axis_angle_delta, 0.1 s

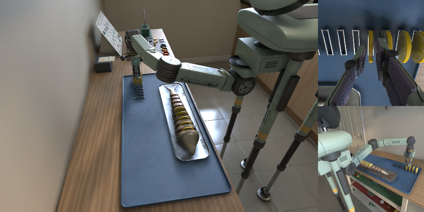R 712 -331 72, 0 0 -100, 0 -100 0, 17. Base. Camera 708 758 700, -9 -77 -63, -99 14 -2

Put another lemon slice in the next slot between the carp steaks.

position: 0.0 0.0 -0.4; rotation: -0.49 0.86 -0.11 0.1; gripper: 0.8
